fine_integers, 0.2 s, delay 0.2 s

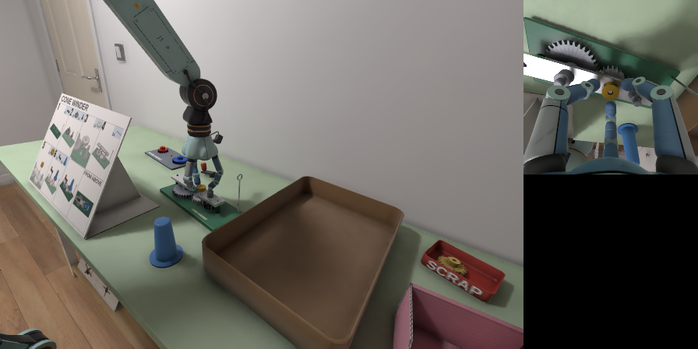R 465 -229 72, -1 0 -100, -44 -90 0, 38, tips 0 -26 147, 24 13 146, -23 14 146. Base. Camera 3 -645 403, 81 40 -43, 47 -88 8
46488,-22874,7186,30568,-7100,-86,3770,0,-2644,14696,2351,1308,14606,-2343,1384,14633,0,0,0

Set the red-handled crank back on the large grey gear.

48504,-21223,10642,31628,-981,-62,3821,0,-2745,14696,2357,1323,14601,-2301,1386,14642,-1,-20,0
